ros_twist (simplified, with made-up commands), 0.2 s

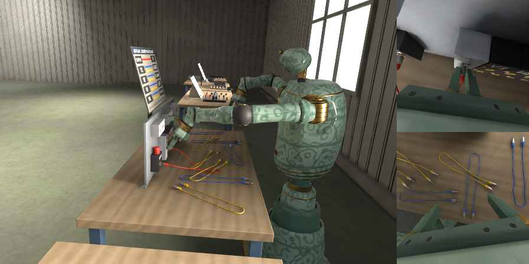R 385 -324 1069, 38 15 -91, 38 -93 1, 110. L 712 101 963, 56 -1 -83, -2 -100 0, 13. Base. Camera 495 1472 1429, 5 -96 -27, -100 -6 4

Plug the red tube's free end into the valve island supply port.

right_twist: {linear: {x: 0.000, y: 0.000, z: 0.000}, angular: {x: 0.00, y: 0.00, z: 0.00}}
right_gripper: {position: 0.110}
left_twist: {linear: {x: 0.024, y: 0.000, z: -0.003}, angular: {x: 0.02, y: 0.02, z: 0.01}}
left_gripper: {position: 0.000}
cmd_vel: {linear: {x: 0.000, y: 0.000}, angular: {z: 0.00}}
